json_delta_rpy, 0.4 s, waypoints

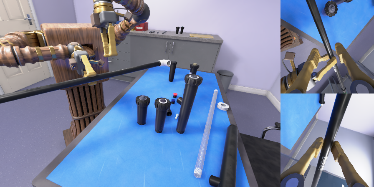R 537 -57 217, 97 2 -22, 22 0 97, 20. L 522 23 293, 29 -3 -96, 96 0 29, 38. Camera 999 -163 418, -71 49 -50, 54 84 4

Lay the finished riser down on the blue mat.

{"right": {"position": {"x": -4.8, "y": 27.0, "z": 9.4}, "rotation": {"roll": -0.8, "pitch": -6.5, "yaw": -1.0}, "grip": 0.00}, "left": {"position": {"x": 0.7, "y": -6.7, "z": -12.5}, "rotation": {"roll": 1.5, "pitch": 0.4, "yaw": 2.7}}}
